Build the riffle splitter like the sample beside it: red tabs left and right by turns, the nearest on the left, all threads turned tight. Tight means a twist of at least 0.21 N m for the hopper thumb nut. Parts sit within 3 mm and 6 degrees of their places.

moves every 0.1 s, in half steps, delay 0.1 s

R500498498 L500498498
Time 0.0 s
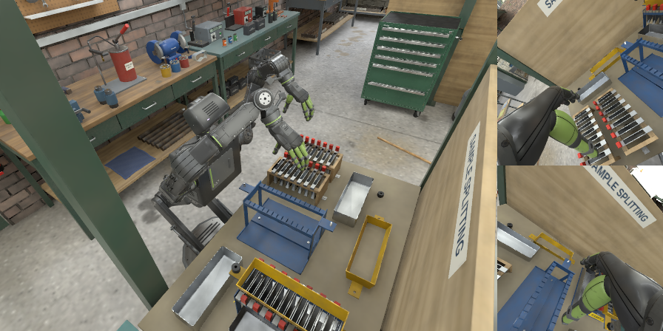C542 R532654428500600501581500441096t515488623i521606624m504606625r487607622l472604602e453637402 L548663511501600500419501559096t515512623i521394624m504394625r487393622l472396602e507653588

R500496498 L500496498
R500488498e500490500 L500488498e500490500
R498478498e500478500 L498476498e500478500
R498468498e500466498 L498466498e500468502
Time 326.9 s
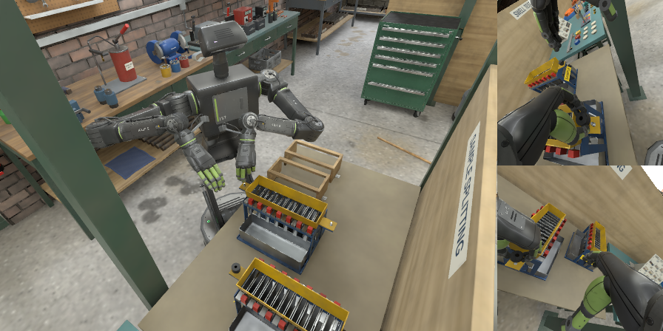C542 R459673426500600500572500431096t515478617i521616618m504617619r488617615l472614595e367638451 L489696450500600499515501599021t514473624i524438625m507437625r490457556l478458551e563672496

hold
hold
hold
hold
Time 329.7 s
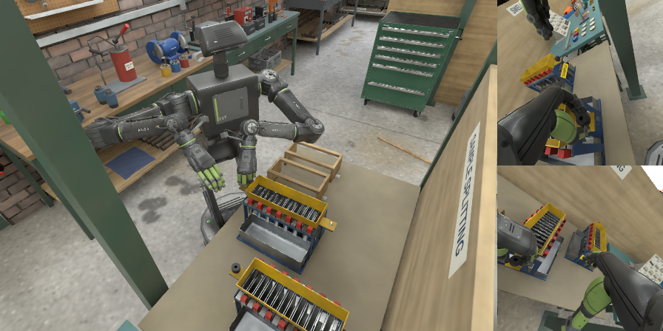C542 R459673426500600500572500431096t515478617i521616618m504617619r488617615l472614595e367638452 L489704451500600499515501599021t515473624i524438625m506437625r490457556l478458551e564676499

hold
L501500504498510500500
L501502504498524500500
L501504504500538500500
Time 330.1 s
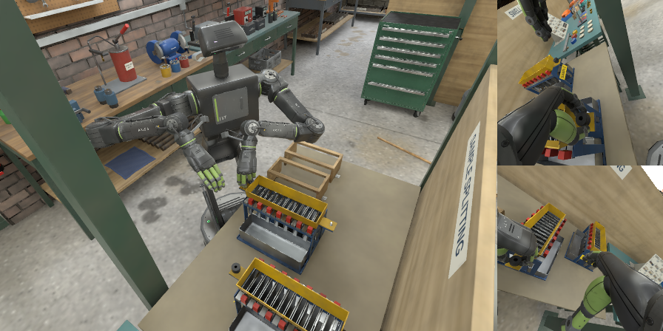C542 R459673426500600500572500431096t515478617i521616618m504617619r488617615l472614595e367638452 L489704451500600498520502598021t515474624i524438625m506438625r490457556l478458551e564676499

L501502504500550500500t501488498i498508498m500504499
L501500504500556500500t502487497i498509497m500506498
L501500504500554500500t502485497i498510497
L501500504500542500500t502485496i498511496m500507497
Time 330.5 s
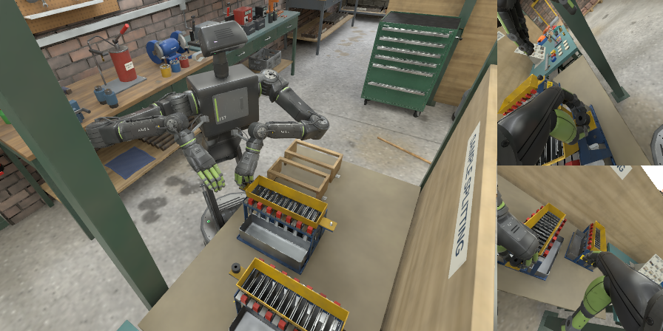C542 R459673426500600500572500431096t515478617i521616618m504617619r488617615l472614595e367638452 L489704451500600498555501584021t515473624i524438625m506437625r490457556l478458551e570675503

L501500504500528502500
L501500504500516502500t501485496
hold
hold
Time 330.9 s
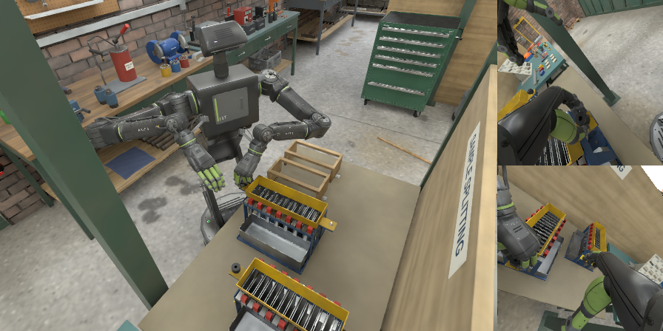C542 R459673426500600500572500431096t515478617i521616618m504617619r488617615l472614595e367638452 L489705451499600499569501572020t515473624i523438625m506437625r490457556l478458551e572673504

Lt501488497i499508497m500505498
Lt500496499i500503499m500502499
Lt500501500i500499500m500499500
Lt500503500i500497500m500497500
Lt500505500i500495500m500495500
L501498504t501511500i500487500m500487500r500502504l500501504
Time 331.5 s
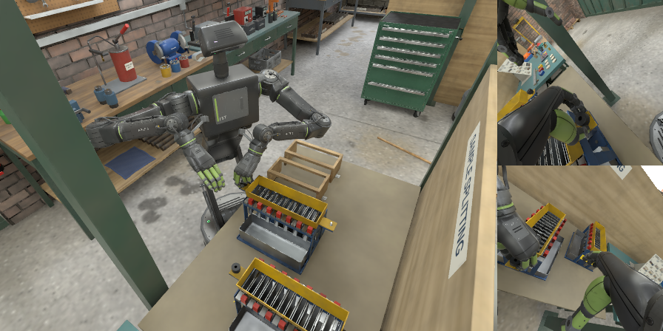C542 R459673426500600500572500431096t515478617i521616618m504617619r488617615l472614595e367638452 L489705451499600499569501572025t514475624i524435625m506434625r490457556l478458551e572673504

Lt501508500r500501503l500501503
Li500492500m500493500r500502507l501502506
Lt500501500r500501504l500500503
Lr500500504l500500503
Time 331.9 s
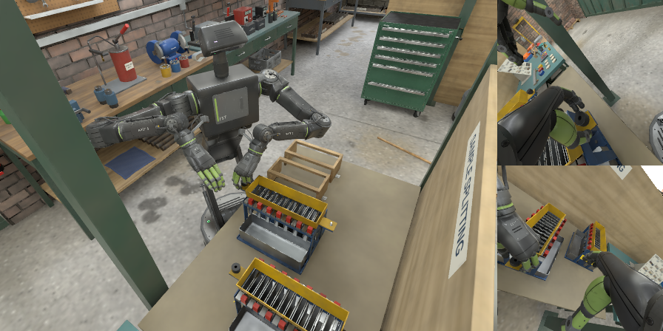C542 R459673426500600500572500431096t515478617i521616618m504617619r488617615l472614595e367638452 L489705451499600499569501572045t515483624i524424625m506423625r490459561l478460555e572674504

Lt500499500r500500502l500500502
Lr500500502
Lr500500502
Lr500500502l501500501
hold
Lr500501501
Ll500501501
L500498502
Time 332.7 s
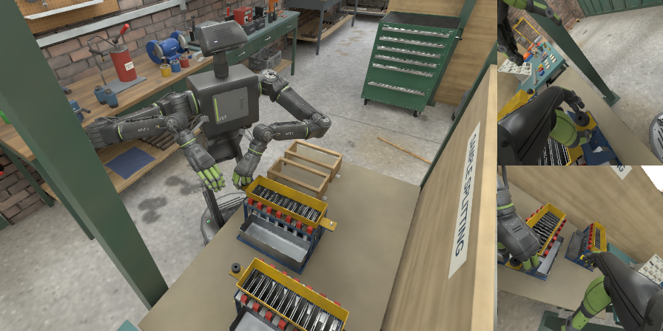C542 R459673426500600500572500431096t515478617i521616618m504617619r488617615l472614595e367638452 L489705451499600499569501572044t515483624i524424625m506423625r490459566l479460559e572673504

L493496495500500498500
L488494488
L488496488
L492498491
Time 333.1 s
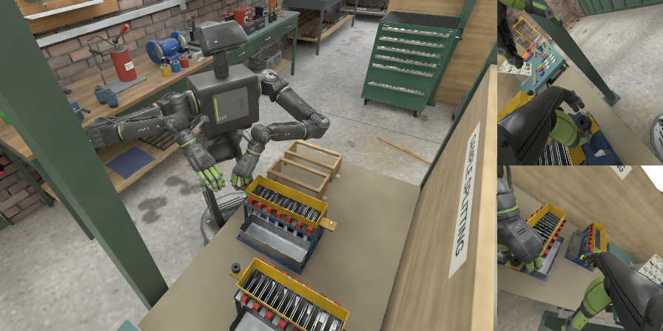C542 R459673426500600500572500431096t515478617i521616618m504617619r488617615l472614595e367638452 L487704449500600499569501572045t515484624i524424625m506423625r490460566l478461559e570673502

L496498491
L502498487
L501498486500500500500t499493500
L499500484t498490499
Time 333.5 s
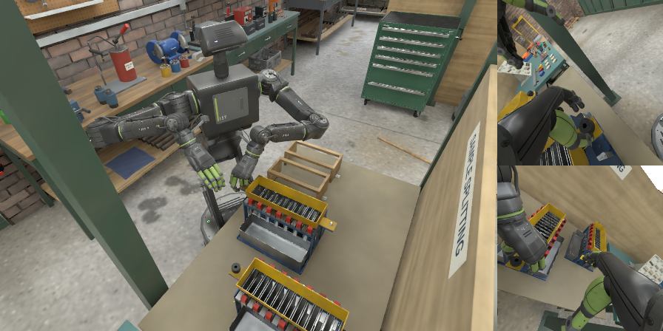C542 R459673426500600500572500431096t515478617i521616618m504617619r488617615l472614595e367638452 L487704447501600499569500572051t516490625i524424625m506423625r490460566l478461560e569673501

L493498485t498488499
L488498488t499486499
L482498493t502485499
L480498500t506485499
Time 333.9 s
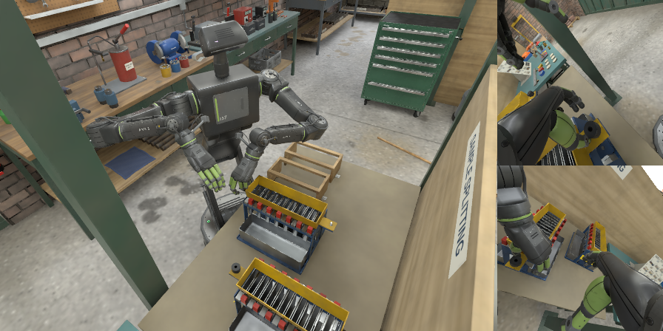C542 R460673426500600500572500431096t515478617i521616618m504617619r488617615l472614595e367638452 L486704444501600499569500572050t509488624i524424625m506423625r490460566l478461560e567672499

L479496506t509486499
L478496512t512489500
L483498517t511495500e497498496
L490500522t511501501e502498500
